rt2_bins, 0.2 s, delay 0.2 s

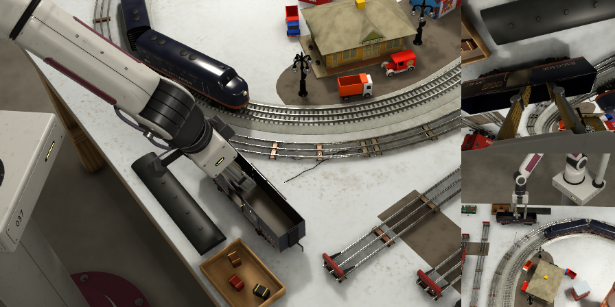R 589 36 63, 26 27 -93, -71 71 0, 37. Camera 795 -628 983, -19 60 -77, 98 17 -11

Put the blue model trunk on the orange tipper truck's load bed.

0 128 128 128 128 128 128 254
